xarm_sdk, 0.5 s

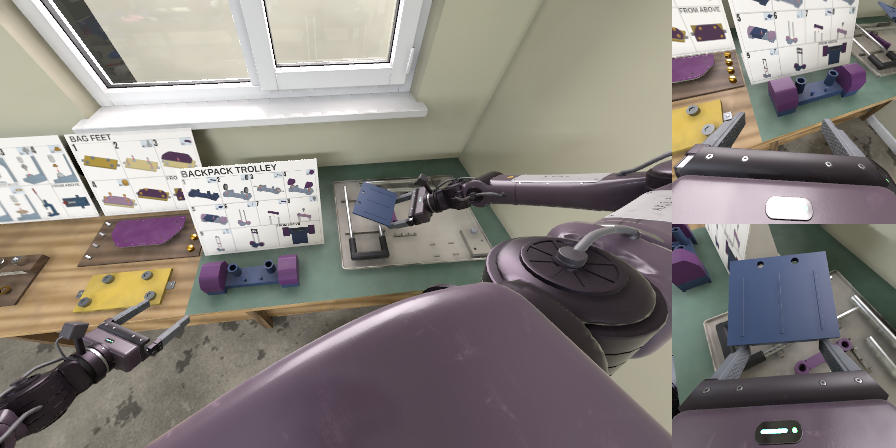R 428 -446 118, 56 45 -70, 67 -74 5, 99. L 449 253 142, 55 -61 -57, -74 -67 0, 110. Base. Head -30 54. Camera 117 -37 709, 51 -29 -81, -50 -87 0
right.set_servo_cartesian([427.6, -445.6, 117.6, 176.0, -45.7, 44.8])
right.set_gripper_position(765)
left.set_servo_cartesian([448.7, 253.3, 141.6, -179.8, -55.6, -48.2])
left.set_gripper_position(850)
base.move(0.0, 0.0, 0.0)
head.move(-30.1, 54.1)

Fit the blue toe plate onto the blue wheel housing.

right.set_servo_cartesian([444.0, -307.9, 151.9, 189.2, -57.8, 18.1])
right.set_gripper_position(690)
left.set_servo_cartesian([448.6, 253.4, 141.9, -179.8, -55.6, -48.2])
head.move(-30.0, 54.1)
